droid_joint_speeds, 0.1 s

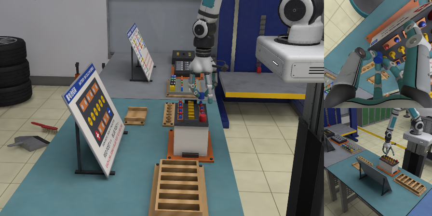R joints 37 30 136 0 14 -32, 335 -207 191, 0 0 -100, 100 -9 0, 18, tips 0 -17 146, 89 -28 145, 10 14 146, -10 13 146, -92 -30 144. Torso joints 874. Base. Camera 555 1309 684, -4 -94 -34, -100 4 1

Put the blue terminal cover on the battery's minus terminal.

[0.02, 0.11, -0.04, 0.00, -0.07, -0.02, 0.98, 0.000, 0.000, 0.000, 0.000, 0.000, 0.000, 0.000, 0.000, 0.000, 0.000, 0.000, 0.000, 0.000, 0.000, 0.000, -0.001, 0.000, 0.000, 0.00]
